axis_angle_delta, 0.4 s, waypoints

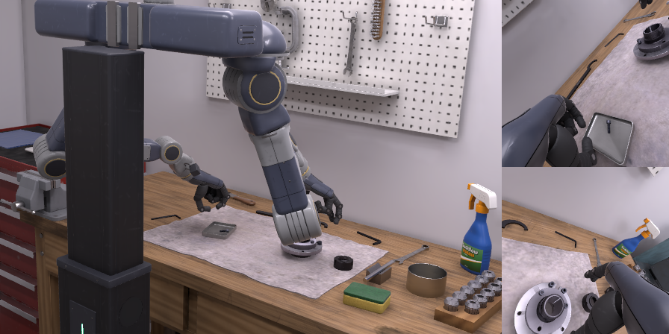R 473 -137 111, 0 0 -100, 82 -57 0, 96, tips 15 -12 123, 23 104 125, 6 106 125, -10 40 66, -21 39 60. L 441 180 66, 12 -5 -99, -92 36 -13, 7, tips 17 -31 106, 18 -63 108, 6 -44 73, -10 -40 66, -21 -39 59. Base. Camera -932 -956 677, 78 57 -26, 60 -80 4

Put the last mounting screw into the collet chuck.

right position: 0.0 0.0 0.0; index: 0.0 0.2 -0.1; middle: 0.0 0.0 0.0; ring: 0.0 0.0 0.0; little: 0.0 0.0 0.0
left position: 0.4 -0.8 -1.1; rotation: 0.02 0.02 1.00 17.6; gripper: 0.3; thumb: 0.1 -0.2 0.0; index: 0.0 0.2 -0.1; middle: 0.0 0.0 0.0; ring: 0.0 0.0 0.0; little: 0.0 0.0 0.0
base: 0.0 0.0 0.0
